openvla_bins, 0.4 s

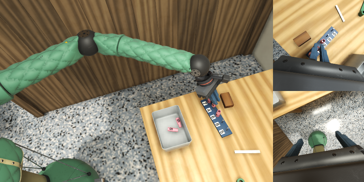R -83 338 598, 17 50 85, 11 85 -52, 110. L 351 42 916, 53 68 51, -64 71 -29, 9. Camera 956, -17 -49 -85

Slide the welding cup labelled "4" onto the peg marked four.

128 128 128 128 128 128 255 130 131 134 128 128 128 0
